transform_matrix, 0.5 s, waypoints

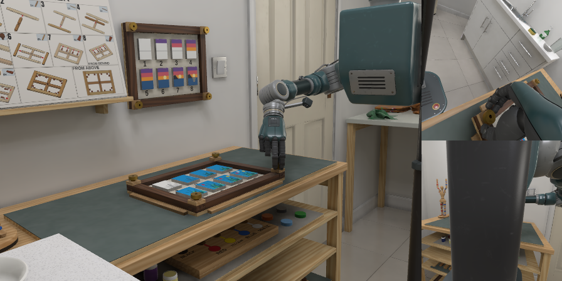R 312 72 65, 1 0 -100, -56 83 0, 27, tips 16 26 124, 24 68 126, 6 68 125, -10 42 60, -22 40 55. Base. Camera -330 1006 357, 69 -70 -19, -72 -69 -4
matrix: -0.826 -0.564 0.009 0.312 -0.564 0.826 0.002 0.072 -0.009 -0.003 -1.000 0.065; gripper: 0.027; thumb: 0.016 0.026 0.124; index: 0.024 0.068 0.126; middle: 0.006 0.068 0.125; ring: -0.010 0.042 0.060; little: -0.022 0.040 0.055
base: 0.000 0.000 0.000

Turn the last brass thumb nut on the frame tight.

matrix: -0.014 -1.000 0.001 0.312 -1.000 0.014 0.003 0.073 -0.003 -0.001 -1.000 0.065; gripper: 0.029; thumb: 0.015 0.025 0.124; middle: 0.007 0.069 0.125; ring: -0.010 0.039 0.066; little: -0.021 0.039 0.059
